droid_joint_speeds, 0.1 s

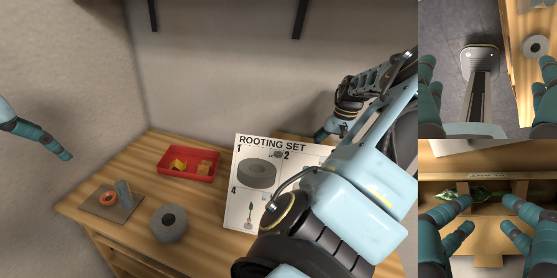R joints 26 133 -89 73 -31 65 94, 61 -732 169, 0 1 -100, 98 21 0, 32, tips 19 -24 131, 19 24 131, -19 24 131, -19 -24 131. L joints 130 -12 -110 44 -44 101 -37, 469 -75 371, 0 0 -100, 0 -100 0, 112, tips 19 66 131, 19 -66 131, -19 -66 131, -19 66 131. Torso joints 645. Base. Head -55 35. Camera 102 -76 582, 47 -67 -58, -82 -57 0

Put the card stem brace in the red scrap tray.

[-0.35, -0.38, 0.48, -0.25, -0.04, 0.01, 0.33, 0.61, 0.000, 0.000, 0.000, 0.000, 0.000, 0.000, 0.000, 0.000, 0.000, 0.000, 0.000, 0.000, -0.02, -0.02, -0.01, -0.05, 0.00, 0.01, -0.02, 0.00, 0.000, 0.000, 0.000, 0.000, 0.000, 0.000, 0.000, 0.000, 0.000, 0.000, 0.000, 0.000, 0.000, 0.000, 0.000, 0.00, 0.00, 0.00]
